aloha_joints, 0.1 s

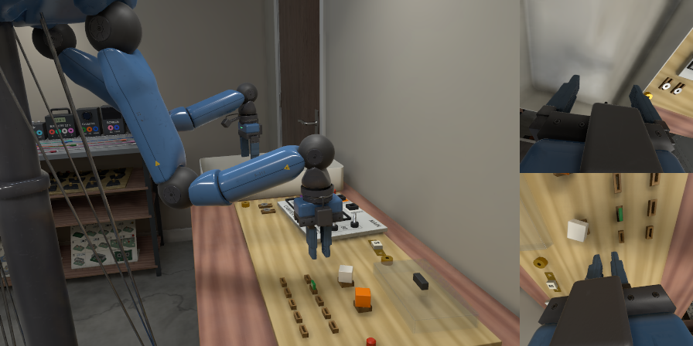R joints 53 12 100 0 -111 67, 337 -556 68, 2 -2 -100, -87 50 -3, 19. L joints -20 39 69 0 -108 0, 616 20 134, 0 0 -100, -34 -94 0, 94. Torso joints 738. Base. Camera -293 -1116 497, 62 74 -28, 76 -65 -4
[-0.351, 0.681, 1.208, -0.003, -1.889, 0.005, 1.00, 0.927, 0.212, 1.748, 0.006, -1.934, 1.167, 0.21, 0.738, 0.000, 0.000, 0.000]

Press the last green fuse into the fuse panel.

[-0.351, 0.681, 1.207, -0.004, -1.888, 0.005, 1.00, 1.040, 0.213, 1.711, 0.000, -1.911, 1.066, 0.21, 0.738, 0.000, 0.000, 0.000]
